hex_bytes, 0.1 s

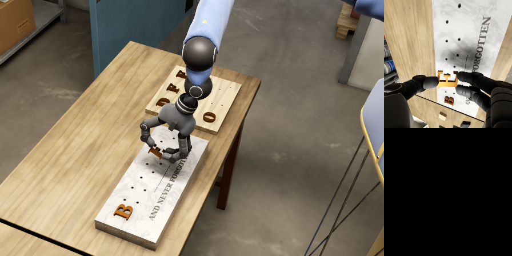R -18 1063 1020, -38 92 -7, 87 33 -37, 35, tips 0 -30 159, 15 27 161, -15 27 161. Base. Camera 1182, 5 69 73, 100 -8 0

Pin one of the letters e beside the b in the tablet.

6EC7EA86874C861808DD0800800800800800800800800800800800800
